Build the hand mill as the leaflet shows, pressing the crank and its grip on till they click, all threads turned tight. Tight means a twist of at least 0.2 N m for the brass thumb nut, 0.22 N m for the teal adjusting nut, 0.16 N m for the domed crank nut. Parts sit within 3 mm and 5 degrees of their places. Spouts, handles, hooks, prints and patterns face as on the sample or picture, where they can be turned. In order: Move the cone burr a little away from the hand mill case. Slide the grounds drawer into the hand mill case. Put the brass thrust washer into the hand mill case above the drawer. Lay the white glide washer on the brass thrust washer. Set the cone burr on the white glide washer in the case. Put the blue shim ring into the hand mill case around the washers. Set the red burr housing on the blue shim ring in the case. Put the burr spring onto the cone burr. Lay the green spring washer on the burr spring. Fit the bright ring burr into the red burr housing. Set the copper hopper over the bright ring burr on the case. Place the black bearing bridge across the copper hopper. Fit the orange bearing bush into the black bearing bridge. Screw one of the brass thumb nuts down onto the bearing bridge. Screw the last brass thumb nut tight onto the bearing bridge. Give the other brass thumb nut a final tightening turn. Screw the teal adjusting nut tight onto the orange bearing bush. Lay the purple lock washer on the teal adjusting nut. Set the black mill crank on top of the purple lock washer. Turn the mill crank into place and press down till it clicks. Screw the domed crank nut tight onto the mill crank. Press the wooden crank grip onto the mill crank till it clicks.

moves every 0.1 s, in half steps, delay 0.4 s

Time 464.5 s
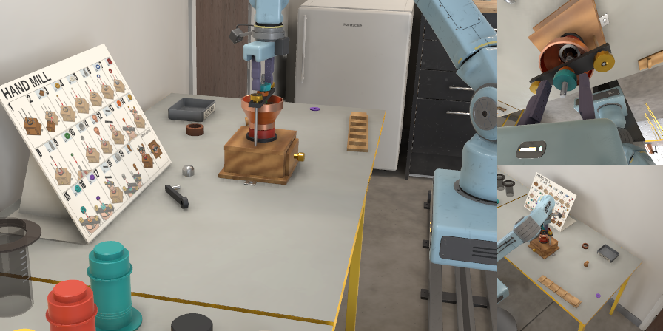C520 R510586623500600500547500588046e586517647

hold
hold
hold
R501500503500506500493
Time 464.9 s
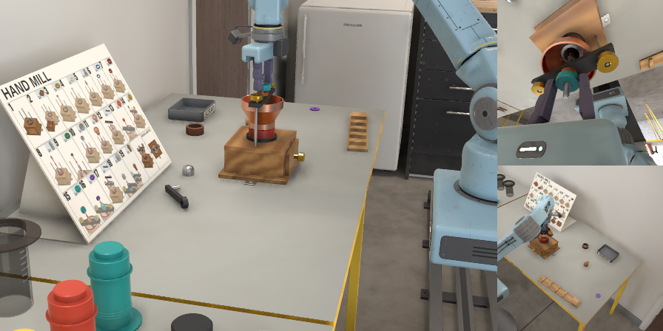C520 R510586622500600500547500588032e586518647

R504500502500530500504
R507500499500556500500
R509500495500580500500e507460453
R508498492503596499500e508450436
R507498490503604499500
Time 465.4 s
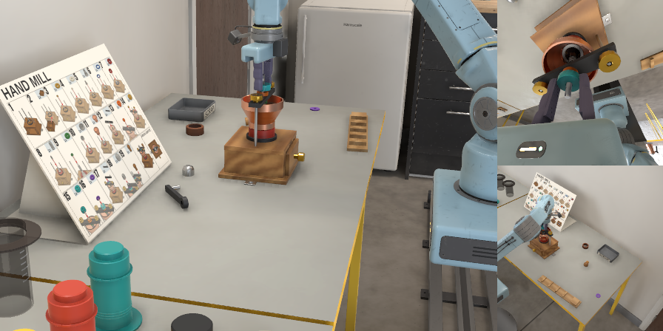C520 R510586622500600500548500588031e585518647

R505498489500604500500
R501498487503602499500
R499498487503604499500
R497498488501604498500
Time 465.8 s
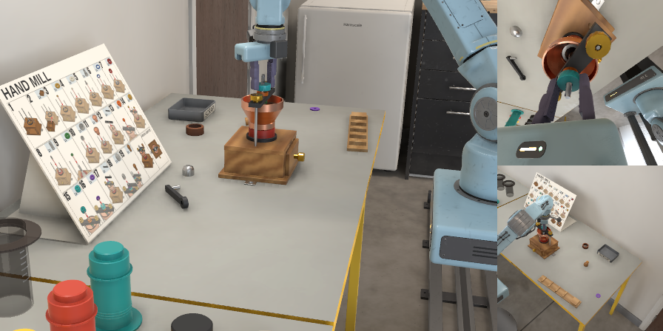C520 R511586620500600500587500549031e587511639

R494498489500606500500e491490470
R491498490501608498500e491492472
R489498491501606498500e487494470
R485498494501608498500e485494469
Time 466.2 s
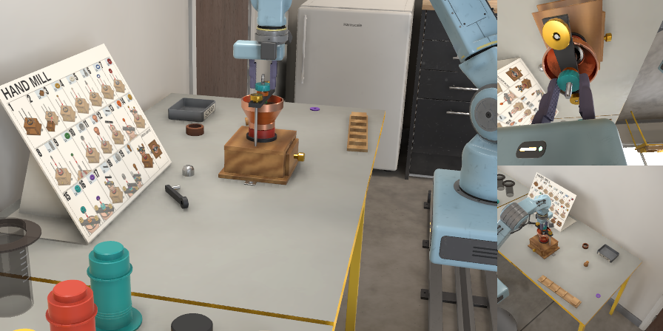C520 R512587617500600500597500475031e587506630

R484498497500608500500e484496471
R483498499502610501500e485498474
R483498504500610500500
R482498505500612500500
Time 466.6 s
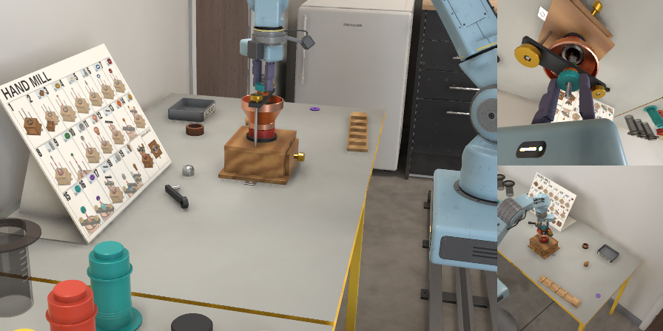C520 R510587615500600500550500413031e584504624

R485498509503612499500
R486498511503612499500
R487498514502612501500
R490498518502612501500
